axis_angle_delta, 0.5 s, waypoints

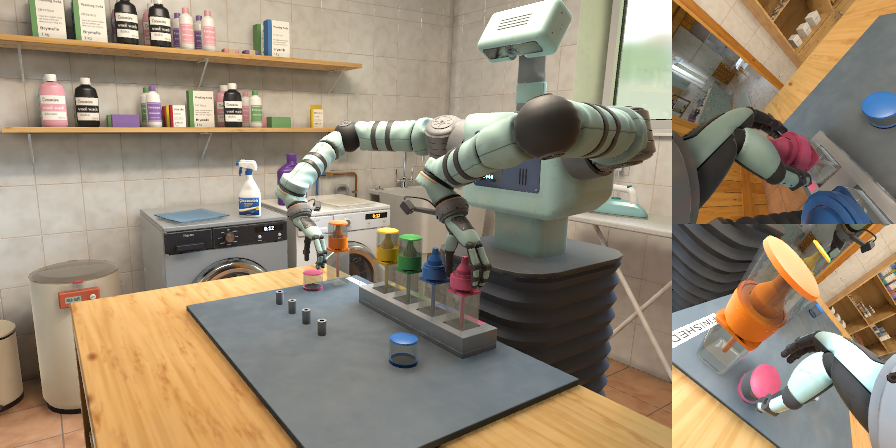R 409 -314 947, 0 0 -100, -1 100 0, 64, tips 13 1 104, 18 77 105, 4 78 105. L 323 122 1009, 0 0 -100, -5 -100 0, 60, tips 13 -3 105, 18 -76 105, 3 -75 106. Base. Camera 979 761 1284, -50 -84 -19, -86 51 0

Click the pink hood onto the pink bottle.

right position: 0.1 0.0 -2.1; rotation: -0.11 -0.12 0.99 0.9; gripper: 6.4; thumb: 0.0 0.1 0.0; index: 0.0 0.0 0.0; middle: 0.0 0.0 0.0
left position: 0.0 0.0 0.0; rotation: 0.00 0.00 1.00 23.9; gripper: 6.0; thumb: 0.0 0.0 0.0; index: 0.0 0.0 0.0; middle: 0.0 0.0 0.0
base: 0.0 0.0 0.0
